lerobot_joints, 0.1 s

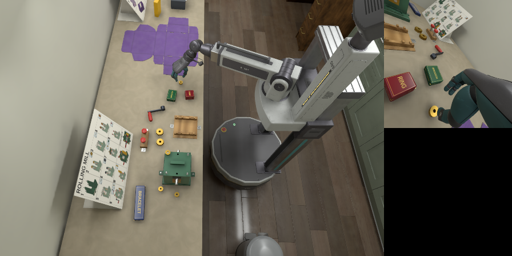R joints 27 85 28 33 -66 -64, 589 -167 78, 0 0 -100, 88 47 0, 39, tips 15 21 122, 23 74 123, 6 74 123, -9 31 78, -19 32 70. Torso joints 704. Base. Camera 623 869 1370, -7 -47 -88, -100 3 6
{"j1.pos": 27.4, "j2.pos": 84.9, "j3.pos": 28.2, "j4.pos": 32.9, "j5.pos": -65.9, "j6.pos": -64.2, "grip.pos": 41, "thumb_x.pos": 14.9, "thumb_y.pos": 20.5, "thumb_z.pos": 122.4, "index_x.pos": 23.4, "index_y.pos": 74.3, "index_z.pos": 122.7, "middle_x.pos": 6.5, "middle_y.pos": 73.9, "middle_z.pos": 123.0, "ring_x.pos": -9.1, "ring_y.pos": 31.4, "ring_z.pos": 78.2, "little_x.pos": -18.7, "little_y.pos": 32.4, "little_z.pos": 70.4, "t1.pos": 704.0, "forward.pos": 0.0, "left.pos": 0.0, "turn_left.pos": 0.0}

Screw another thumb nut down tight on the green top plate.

{"j1.pos": 29.1, "j2.pos": 83.1, "j3.pos": 34.0, "j4.pos": 34.5, "j5.pos": -66.7, "j6.pos": -69.1, "grip.pos": 41, "thumb_x.pos": 14.7, "thumb_y.pos": 20.7, "thumb_z.pos": 122.3, "index_x.pos": 23.4, "index_y.pos": 73.9, "index_z.pos": 122.7, "middle_x.pos": 6.4, "middle_y.pos": 73.5, "middle_z.pos": 123.0, "ring_x.pos": -8.7, "ring_y.pos": 31.1, "ring_z.pos": 77.4, "little_x.pos": -17.5, "little_y.pos": 31.9, "little_z.pos": 70.2, "t1.pos": 704.1, "forward.pos": 0.0, "left.pos": 0.0, "turn_left.pos": 0.0}
